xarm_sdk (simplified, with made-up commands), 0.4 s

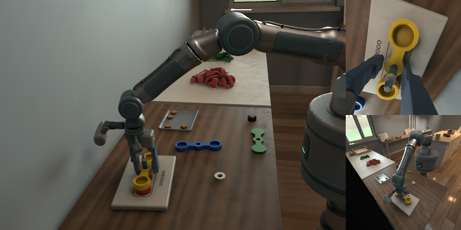R 694 280 57, 0 0 -100, 97 24 0, 47. Base. Camera 233 1086 725, 33 -83 -45, -94 -35 -6
arm.set_servo_cartesian([693.9, 279.7, 56.6, -179.9, 0.2, 103.9])
arm.set_gripper_position(445)
base.move(0.0, 0.0, 0.0)

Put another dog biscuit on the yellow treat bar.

arm.set_servo_cartesian([700.2, 259.8, 85.3, -180.8, 0.4, 101.1])
